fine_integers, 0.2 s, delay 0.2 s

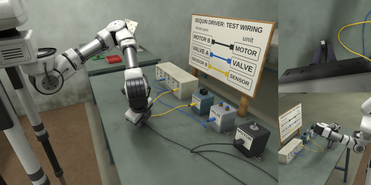R 550 -197 21, 21 37 -90, 86 37 35, 19. Base. Camera 312 -751 484, 35 81 -48, 90 -42 -6
54955,-19710,2118,-16157,-25782,-6812,1911,0,0,0

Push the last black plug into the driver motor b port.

54958,-19719,2134,-16160,-25783,-6814,1510,26,1,-1
